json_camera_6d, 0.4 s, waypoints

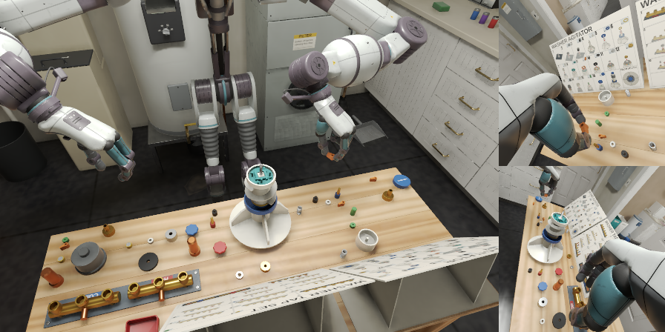R -327 4 703, 3 70 72, 95 21 -24, 49, tips 21 23 153, 34 93 155, 9 93 155. L 246 -41 886, 6 72 69, -76 -42 50, 7, tips 21 -39 153, 24 -78 154, 9 -56 78. Camera 835, -2 -70 -72
{"right": {"position": [-0.327, 0.004, 0.703], "rotation": [0.319, -0.686, 0.653, 0.947, 0.213, -0.239], "gripper": 0.049, "thumb": [0.021, 0.023, 0.153], "index": [0.034, 0.093, 0.155], "middle": [0.009, 0.093, 0.155]}, "left": {"position": [0.246, -0.041, 0.886], "rotation": [-0.651, 0.554, -0.519, -0.757, -0.422, 0.499], "gripper": 0.007, "thumb": [0.021, -0.039, 0.153], "index": [0.024, -0.078, 0.154], "middle": [0.009, -0.056, 0.078]}}

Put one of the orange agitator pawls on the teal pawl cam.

{"right": {"position": [-0.327, 0.003, 0.703], "rotation": [0.318, -0.687, 0.654, 0.948, 0.210, -0.240], "gripper": 0.050, "thumb": [0.021, 0.023, 0.153], "index": [0.034, 0.093, 0.155], "middle": [0.009, 0.093, 0.155]}, "left": {"position": [0.151, -0.047, 0.810], "rotation": [-0.919, 0.293, -0.265, -0.393, -0.620, 0.679], "gripper": 0.000, "thumb": [0.023, -0.054, 0.149], "index": [0.026, -0.064, 0.150], "middle": [0.009, -0.056, 0.078]}}
